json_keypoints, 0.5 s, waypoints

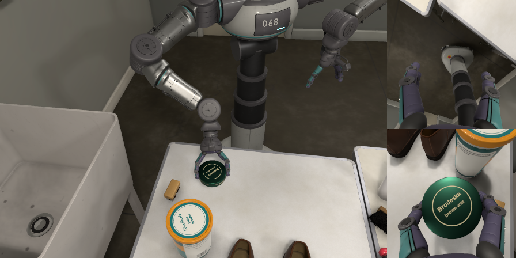R 407 -288 111, 61 -18 -78, -21 -98 6, 69, tips 0 -40 96, 8 41 97, -8 40 97. L 276 97 220, 0 0 -100, 0 -100 0, 83, tips 0 50 96, 8 -49 97, -8 -49 97. Camera 868 -416 766, -69 13 -71, 27 96 -8
{"right": {"points": [334.1, -267.2, 204.2, 415.9, -244.6, 108.3, 397.5, -332.0, 113.8], "thumb": [0.0, -40.2, 96.2], "index": [7.6, 41.1, 97.2], "middle": [-7.6, 40.0, 97.5]}, "left": {"points": [275.9, 97.2, 340.1, 275.8, 45.6, 220.1, 275.9, 148.8, 220.1], "thumb": [0.0, 50.0, 96.0], "index": [7.6, -49.3, 96.7], "middle": [-7.6, -49.3, 96.7]}}

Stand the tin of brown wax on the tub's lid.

{"right": {"points": [397.1, -311.8, 264.6, 478.3, -301.8, 169.2, 458.2, -373.4, 173.7], "thumb": [0.0, -23.4, 97.0], "index": [7.6, 25.3, 98.3], "middle": [-7.6, 26.5, 98.8]}, "left": {"points": [275.9, 97.2, 340.0, 275.9, 45.6, 220.0, 275.9, 148.8, 220.0]}}
